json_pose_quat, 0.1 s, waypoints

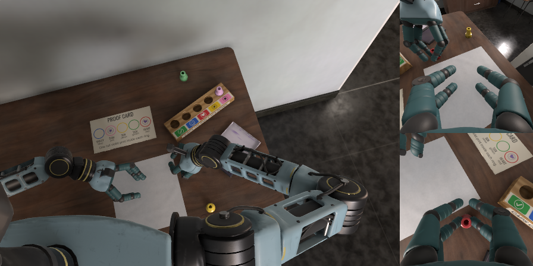R 339 -106 32, 14 55 -82, 97 -25 1, 9, tips 19 -13 131, 19 12 131, -19 13 128, -19 -14 129. L 259 10 80, -19 -75 -64, -97 25 0, 36, tips 18 26 131, 19 -26 131, -19 -25 131, -19 26 131. Base. Camera 62 -232 998, 36 5 -93, -3 -100 -7
{"right": {"position": [0.339, -0.106, 0.032], "rotation": [0.180, -0.754, -0.587, -0.235], "gripper": 0.009, "thumb": [0.019, -0.013, 0.131], "index": [0.019, 0.012, 0.131], "middle": [-0.019, 0.013, 0.128], "ring": [-0.019, -0.014, 0.129]}, "left": {"position": [0.259, 0.010, 0.080], "rotation": [0.334, 0.555, -0.715, 0.262], "gripper": 0.036, "thumb": [0.018, 0.026, 0.131], "index": [0.019, -0.026, 0.131], "middle": [-0.019, -0.025, 0.131], "ring": [-0.019, 0.026, 0.131]}, "base": [0.000, 0.000, 0.000]}

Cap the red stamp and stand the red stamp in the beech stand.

{"right": {"position": [0.340, -0.105, 0.038], "rotation": [0.184, -0.752, -0.586, -0.239], "middle": [-0.019, -0.003, 0.122], "ring": [-0.019, 0.003, 0.122]}, "left": {"position": [0.260, 0.010, 0.080], "rotation": [0.335, 0.555, -0.715, 0.262], "ring": [-0.019, 0.025, 0.130]}, "base": [0.000, 0.001, 0.000]}
